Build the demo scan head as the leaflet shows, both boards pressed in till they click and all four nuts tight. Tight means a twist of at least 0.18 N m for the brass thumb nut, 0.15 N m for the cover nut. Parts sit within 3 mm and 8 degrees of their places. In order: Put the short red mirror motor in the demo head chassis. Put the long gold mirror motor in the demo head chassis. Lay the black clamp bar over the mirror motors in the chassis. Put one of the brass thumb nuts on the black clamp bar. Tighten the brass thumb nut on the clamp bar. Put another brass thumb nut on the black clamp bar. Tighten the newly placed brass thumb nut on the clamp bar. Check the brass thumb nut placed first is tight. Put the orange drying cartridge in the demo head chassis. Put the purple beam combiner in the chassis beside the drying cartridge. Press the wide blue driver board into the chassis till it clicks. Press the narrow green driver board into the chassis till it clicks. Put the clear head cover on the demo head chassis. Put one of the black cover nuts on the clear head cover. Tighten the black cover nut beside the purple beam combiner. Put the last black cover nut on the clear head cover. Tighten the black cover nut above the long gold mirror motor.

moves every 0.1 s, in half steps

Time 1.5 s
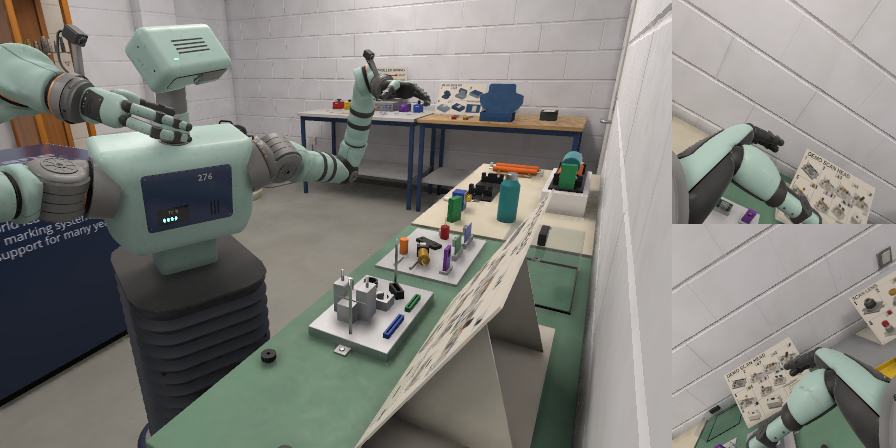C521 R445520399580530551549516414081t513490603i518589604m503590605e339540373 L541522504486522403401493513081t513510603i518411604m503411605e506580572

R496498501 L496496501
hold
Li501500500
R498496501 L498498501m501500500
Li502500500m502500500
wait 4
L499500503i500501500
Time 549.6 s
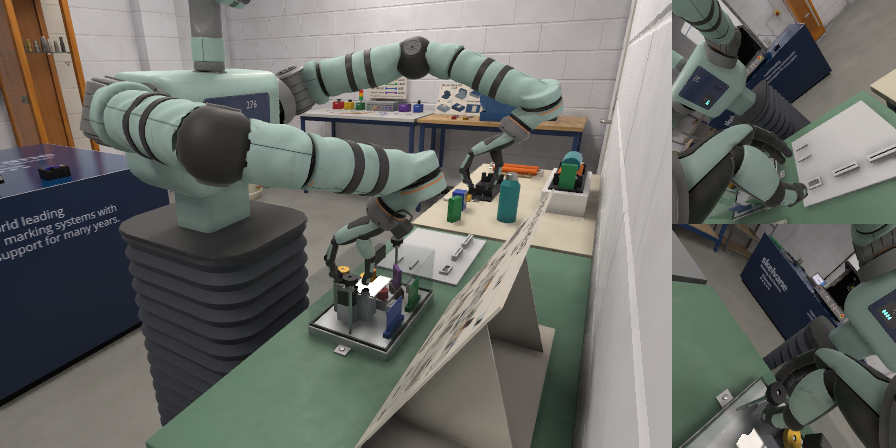C521 R506586407500600502404500526035t512516605i520563605m505563606e467523372 L582566479500600500598500479035t513485604i520437606m506437605e545500508

R496498501496394500500
R496496501496392500500e523486528
R498496501497394497500e516480520
R496496501497396499500e508480510
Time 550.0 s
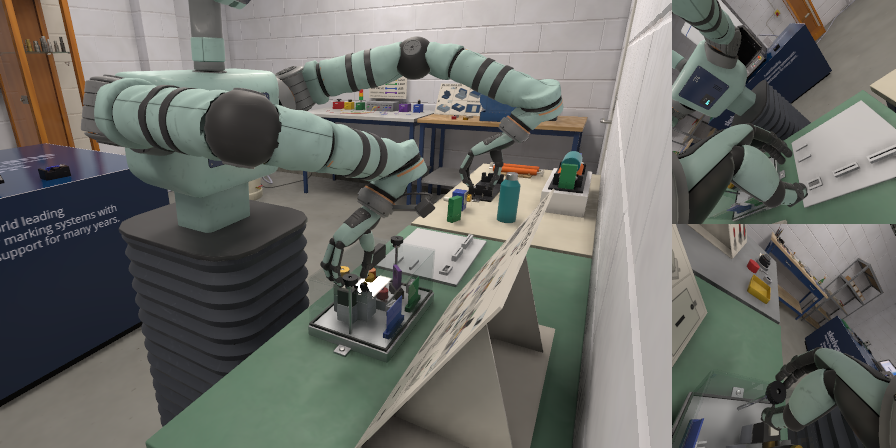C521 R506586408500600501415500448035t512516605i520563605m505563606e472519378 L582566479500600500598500479035t513485604i520437606m506437605e545500508

R496496500497394499500e496488495
R496498500499394498500
R495498498500396500500
R494498496500400500500
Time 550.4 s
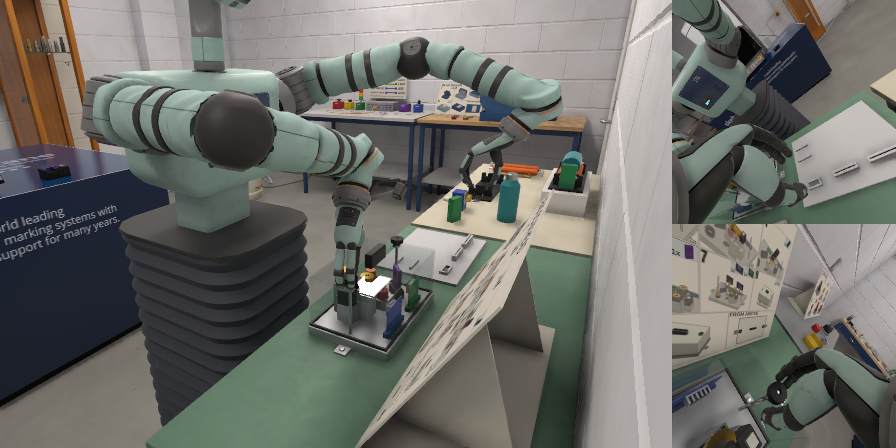C521 R506586408500600500480500402035t512516605i520563605m505563606e469522374 L581566479500600500598500479035t513485604i520437606m506437605e545500508

R495498498499414498500
R497498497499430498500
R498498501500438500500e432620478
R497498499500460500500e442614494
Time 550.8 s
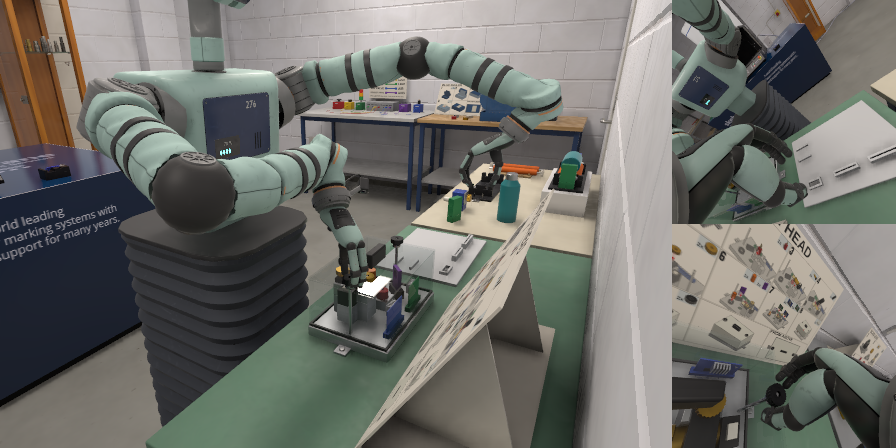C521 R506586408499600500538500407035t512515605i520563605m505563606e457541367 L581566479500600500598500479035t513485604i520437606m506437605e545500508

R496500495499486498500
hold
hold
hold
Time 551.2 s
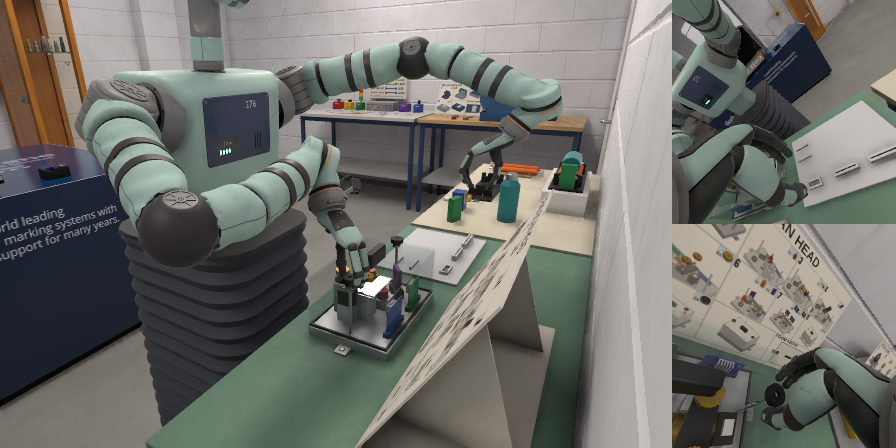C521 R505586407500600500544500410035t512515605i520563605m505563606e453547367 L581566479500600500598500479035t513485604i520437606m506437605e545500508

hold
hold
hold
hold
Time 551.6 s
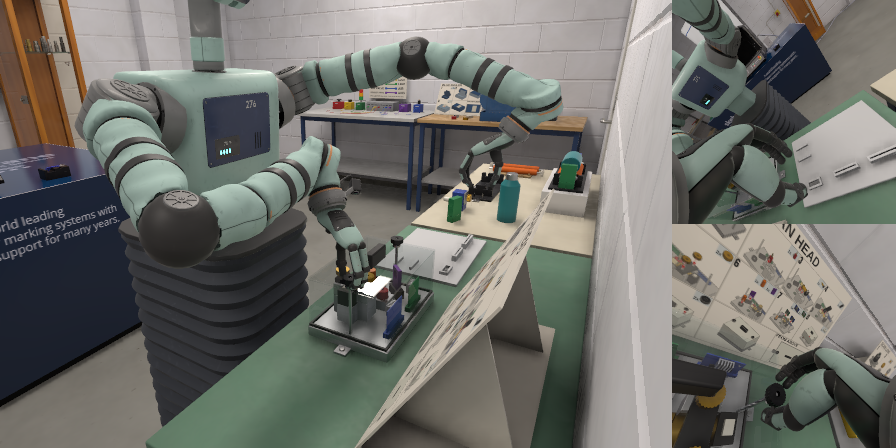C521 R505586407500600500544500410035t512515605i520563605m505563606e453547367 L581566479500600500598500479035t513485604i520437606m506437605e545500508

hold
hold
Rt501502500i500499500m500499500
Rt501506500i500494500m500494500
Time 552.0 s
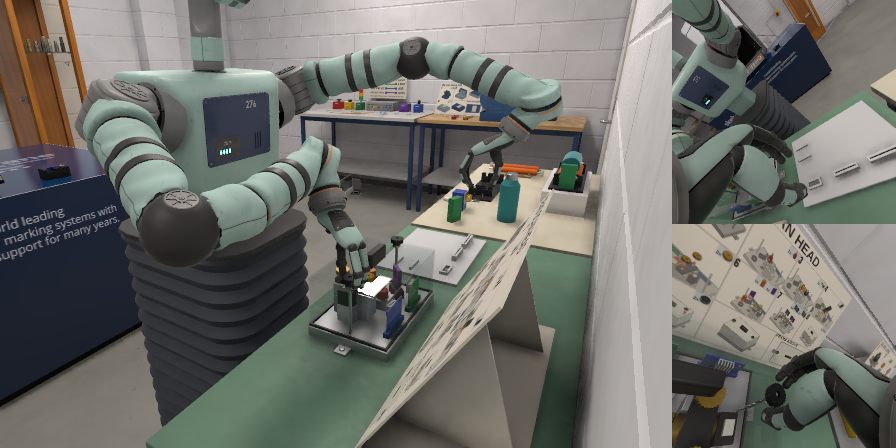C521 R505586407500600500544500410035t512516605i520563605m505563606e453547367 L581566479500600500598500479035t513485604i520437606m506437605e545500508

hold
Rt500506500i500494500m500494500
Rt500505500i500494500m500494500
Rt499500500i500494500m500494500
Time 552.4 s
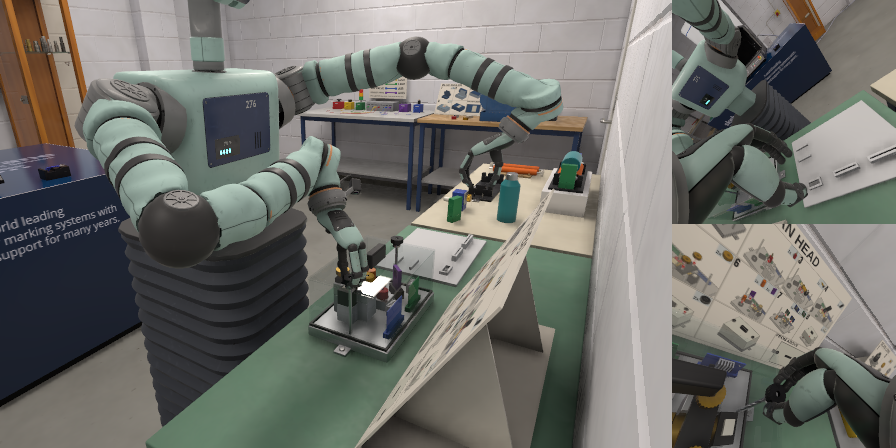C521 R505586407500600500544500410022t513521605i520556606m505556606e453547367 L581566479500600500598500479035t513485604i520437606m506437605e545500508

Ri500498500m500494500
Rt500509498i499496499m500497498
Rt502521494i498491497m500493496
Rt503528489i498488495m500490494
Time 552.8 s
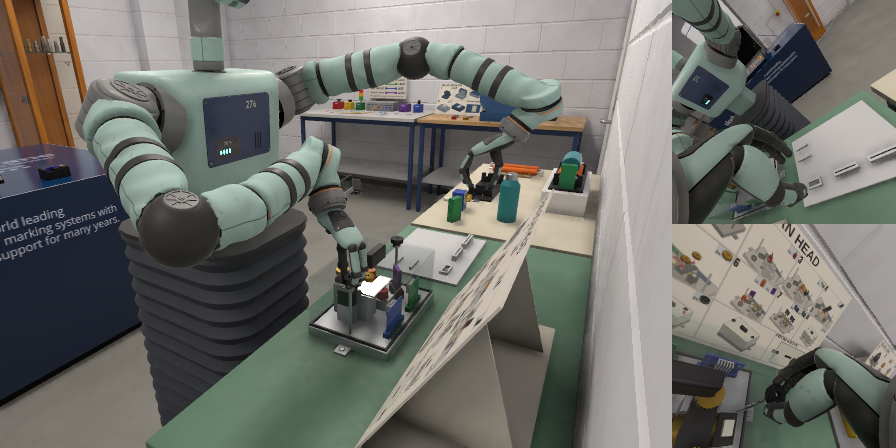C521 R505586407500600500544500410019t512522605i520554606m505553605e453547367 L581566479500600500598500479035t513485604i520437606m506437605e545500508

Rt503522492i498490496m500492496
R500498504502528499500t503521493i498489496
R500496506502572499500t504523492i498487496m499490496e578374520
R500496504501598502500t504521493i498487496m499490496
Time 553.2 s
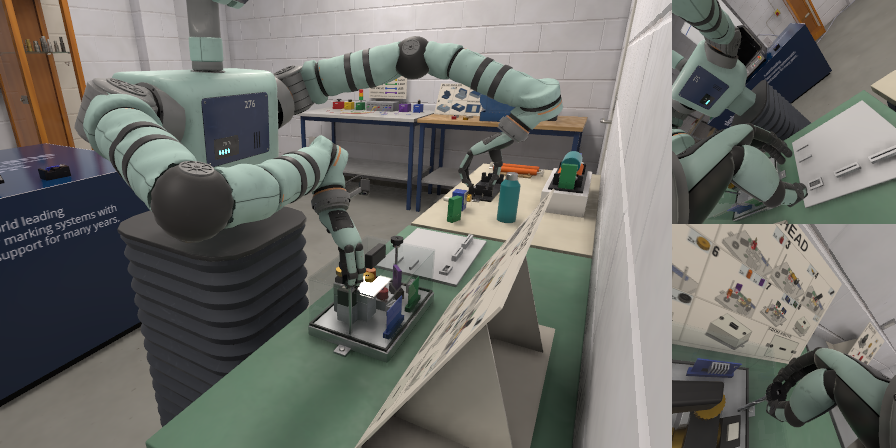C521 R505587407501600501520501402017t511525604i521555605m505554605e461534369 L581566479501600500598500479035t513485604i520437606m506437605e545500508

R500494504499608503500t505523491i497485495m499488495
R501494504500608500500t506526490i497485495m500488495
R501494504500608500500t506527489i497483494
R501494502500608500500m500487494
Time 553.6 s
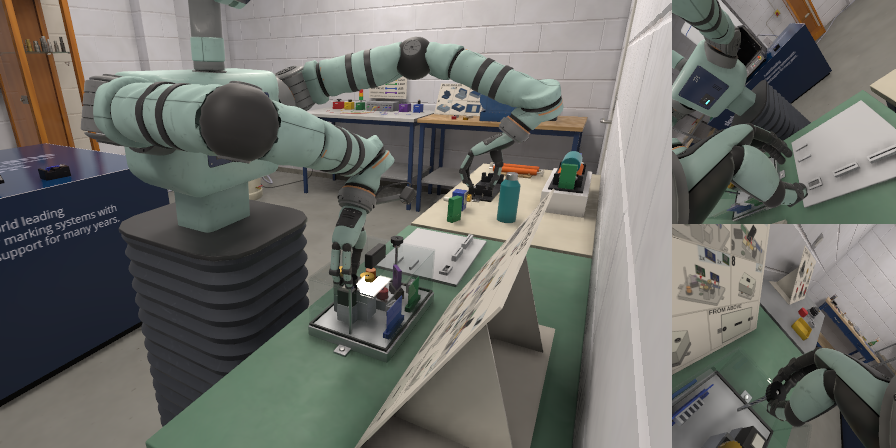C521 R505586408500600500442500419016t511525604i521555606m505553605e472517378 L581566479500600500598500479035t513485604i520437606m506437605e545500508

R503496501500606500500t506526489e509488514
R504496499502606499500
R503496497502606499500e488506485
R500496496500608500500
